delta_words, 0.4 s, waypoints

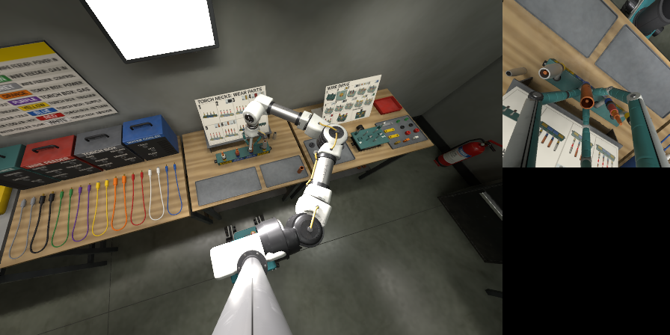R -2 892 532, -3 100 0, -92 -3 -39, 30, tips 0 -19 198, 18 11 199, -21 11 199. Base. Camera 1074, 0 92 40, 100 0 0

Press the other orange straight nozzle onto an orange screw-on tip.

R up 3 open 9t500494501i504502500m498501500 B500500500
